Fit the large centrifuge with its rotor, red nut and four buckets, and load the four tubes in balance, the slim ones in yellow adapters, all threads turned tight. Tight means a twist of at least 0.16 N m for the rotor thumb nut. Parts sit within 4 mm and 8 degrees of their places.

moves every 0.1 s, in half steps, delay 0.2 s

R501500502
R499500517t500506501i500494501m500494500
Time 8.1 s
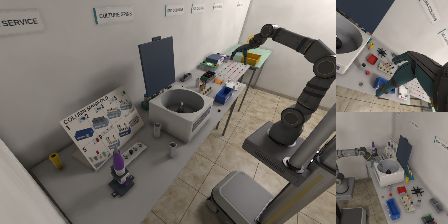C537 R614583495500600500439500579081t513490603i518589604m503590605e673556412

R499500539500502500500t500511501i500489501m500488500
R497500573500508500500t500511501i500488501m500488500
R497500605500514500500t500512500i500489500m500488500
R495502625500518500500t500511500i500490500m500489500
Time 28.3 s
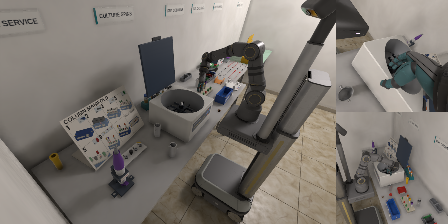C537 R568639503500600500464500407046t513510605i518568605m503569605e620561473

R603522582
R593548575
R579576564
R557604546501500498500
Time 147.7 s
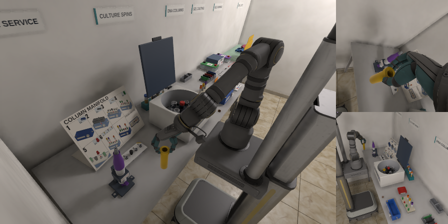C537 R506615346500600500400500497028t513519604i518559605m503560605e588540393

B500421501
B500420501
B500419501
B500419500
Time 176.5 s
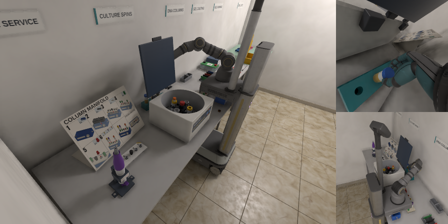C537 R490661533500600500462500407030t513516605i518559605m504558605e566582579

R500448502
R500434502
R502428502
R504426504
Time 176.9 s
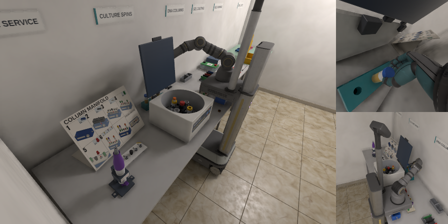C537 R490658533500600500462500407028t513518604i518559605m503558605e566580578

R510426507
R519426517
R532430526
R544438540
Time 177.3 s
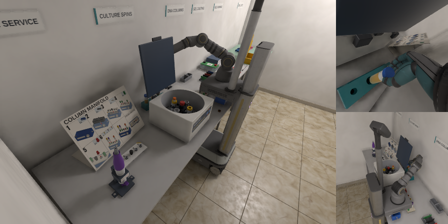C537 R490645533500600500462500407028t513518604i518559605m503558605e569574578

R559444551500498500500
R569448560500496500500
R580450568
R586452571500494498500
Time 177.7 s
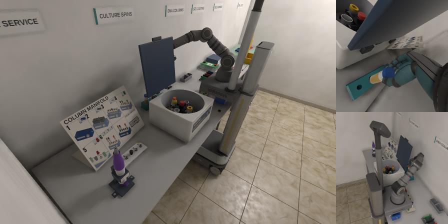C537 R497634539500600500462500407028t513518604i518559605m503558605e577564582

R590454565500492498500
R591454549500490498500
R590456525498488498500
R588454499500486498500
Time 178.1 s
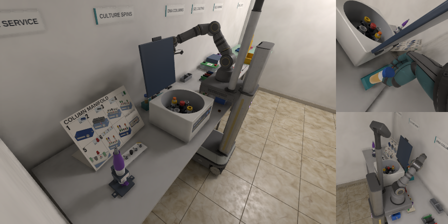C537 R511626551499600500465500406028t513518604i518559605m503558605e591554587

R580456469500486498500
R569458444500488498500
R552464423500488500500
R537466406498488500500
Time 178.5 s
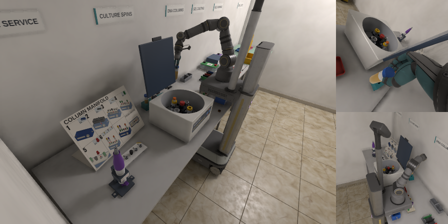C537 R527618552500600501472500404028t513518604i518559605m503558605e605546582

R524470394498488498500
R512476391498490498500
R502482394500492498500
R496488394500492500500
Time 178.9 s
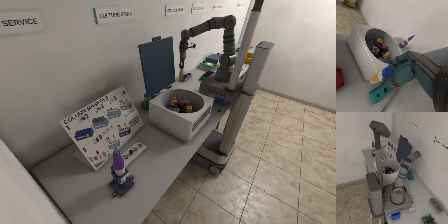C537 R534613539500600501478500402028t513518604i518559605m503558605e611542573

R492492394500492500500
R488496394
R486502393498494500500
R484506393498494500500
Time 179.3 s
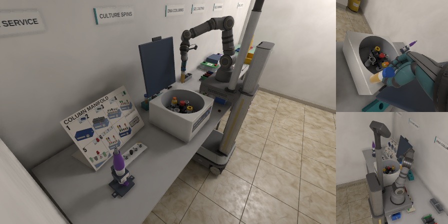C537 R534610517501600501484501401028t513518604i518559605m503558605e605544573

R482510389498492500500
R480514385500492502500
R479518383500492502500
R480520391500494502500
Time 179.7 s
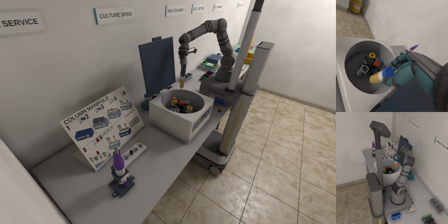C537 R532610501501600501487501401028t513518604i518559605m503558605e593549570

R481520403498494500500
R481520413498494500500
R482526421
R484538425500496502500
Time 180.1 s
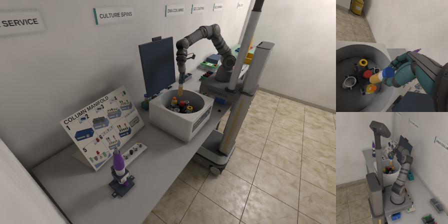C537 R528614478501600501492501400028t513518604i518559605m503558605e582557559

R487546441500496502500
R492548462
R495538484
R500522496
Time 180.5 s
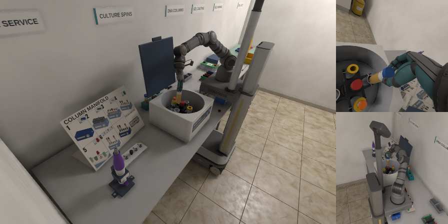C537 R525621465501600501495501400028t513518604i518559605m503558605e575567548

hold
hold
hold
hold
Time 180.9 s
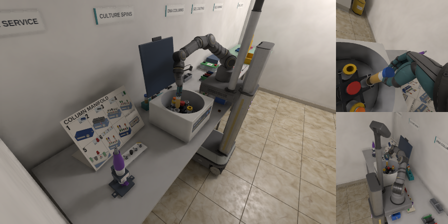C537 R524626462501600501496501400028t513518604i518559605m503558605e574569546

hold
R500498504
hold
R500496504
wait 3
R500506502t500514497i499491498m501494499
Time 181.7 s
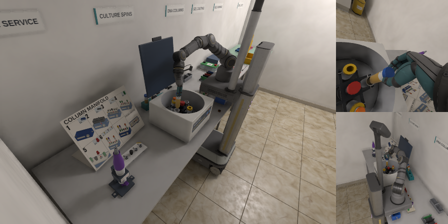C537 R524626462501600501496501400028t513518604i518559605m503558605e574569547

R498516500
R498522500
R498524502
R500528502
R500534504
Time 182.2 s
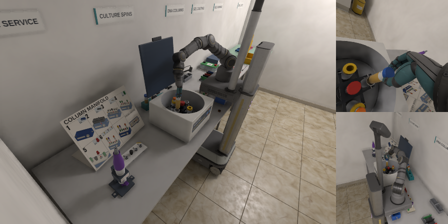C537 R524628462501600501496501400028t513518604i518558605m504558606e573570546

R500544502
R500552502
R500558502
R500558502
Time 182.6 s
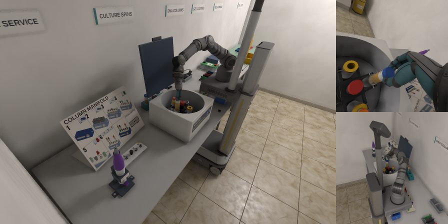C537 R524634462501600501496501400028t513518604i518558605m504558606e572572546

R500554504
R500546504
R500536504
R502526502
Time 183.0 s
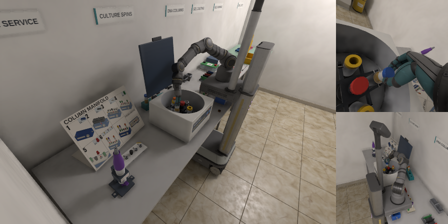C537 R524643462501600501496501400028t513518604i518558605m504558606e570576546

R502514502
hold
hold
Rt502514497
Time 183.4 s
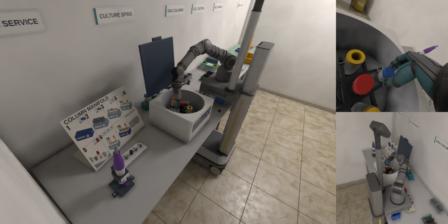C537 R524650462501600501496501400028t513518604i518558605m504558606e569578546

hold
Rt502510498i499494498m500495498
R500502502t500504500i500498500m500498500
Rt499500500i500501500m500501500
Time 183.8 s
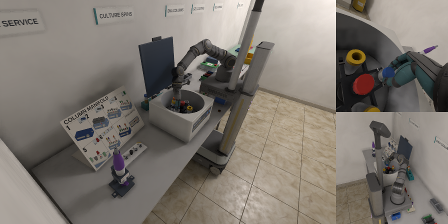C537 R524650462501600501496501400028t513518604i518558605m504558606e569578546

Rt499499500i500501500m500502500
R500498502t500499500i500502500m500502500
R500484502t500498500i500503500m500503500
R500470504t500494500i500506500m500507500
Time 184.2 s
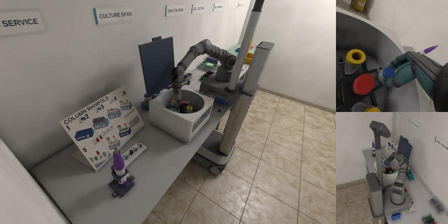C537 R524650462501600501496501400031t513516605i518560605m504560606e569578546

R503456510498502500500t500493500i500508500m500509500
R505454520498504498500t500496500i500506500m500507499
R512458543498510496500m500503499
R522466569500516492500
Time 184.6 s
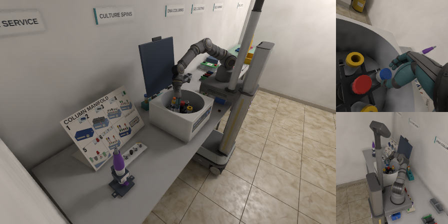C537 R524646462501600501496501400041t513512605i518565605m504566606e570576546

R529474597499524488500
R534478612499526486500
R539482622497530484500
R539486626497530484500
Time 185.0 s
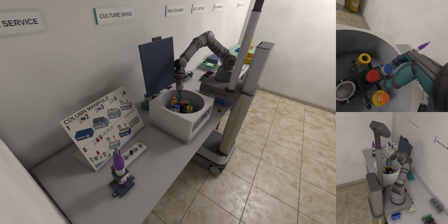C537 R527640472504600500487500401046t513510605i518568605m504569605e573567556

R537488624495530484500
R535490618495528486500
R530492614495528486500
R528494615495528486500
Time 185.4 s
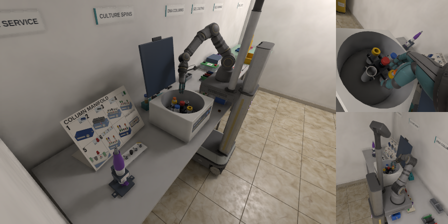C537 R534637493512599496469500405046t513510605i518568605m504569605e583556571

R526496615493528484500
R524498615493528484500
R520500613491530484500e560484537
R514504611491530486500
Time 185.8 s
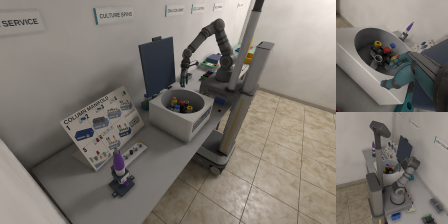C537 R540636515520597489451500413046t513510605i518568605m504569605e594550582

R504506608489532487500
R494510601489530487500
R479512587489530487500
R466516572489530487500
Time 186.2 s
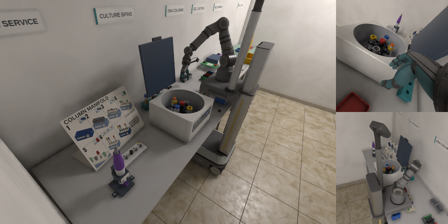C537 R542637534525595479436500423046t513510605i518568605m504569605e604548588

R451516555487530489500
R438520539487528489500
R421522522487528489500
R406524507485530489500
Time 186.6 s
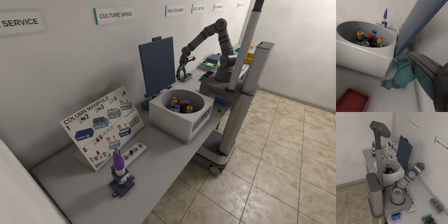C537 R536640546527590467423500436046t513510605i518568605m504569605e604551595

R391524490485532491500
R381524477486532493500
R376522463486530495500
R379522457486528495500
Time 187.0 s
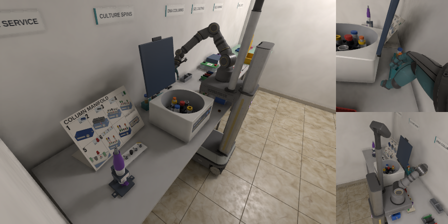C537 R519644546526585455413501451046t513510605i518568605m504569605e593560599

R389520454488526497500
R401516453490524499500
R415512455492522498500
R426510458492518500500
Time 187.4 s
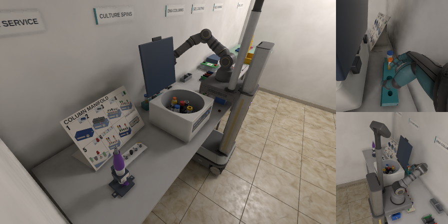C537 R499648538522580444406501465046t513510605i518568605m504569605e579570595

R436510462494516500500
R442514465494514500500
R458520472496512500500
R473524481
